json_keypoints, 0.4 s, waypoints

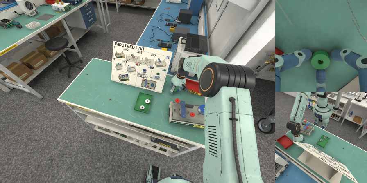R 607 120 837, 0 1 -100, -12 99 1, 36, tips 0 -27 146, 22 15 146, -22 12 146. Base. Camera 41 232 1525, 55 18 -82, 31 -95 0
{"arm": {"points": [606.8, 118.4, 957.0, 610.6, 91.8, 836.7, 604.0, 147.6, 837.3], "thumb": [0.0, -26.9, 145.9], "index": [21.6, 14.7, 146.1], "middle": [-21.9, 12.4, 146.1]}, "base": [0.0, 0.0, 0.000]}

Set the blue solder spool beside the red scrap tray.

{"arm": {"points": [606.9, 118.4, 961.1, 611.0, 89.1, 840.8, 603.8, 150.3, 841.4], "thumb": [0.0, -29.1, 146.9], "index": [24.7, 14.7, 146.1], "middle": [-24.9, 14.4, 146.1]}}
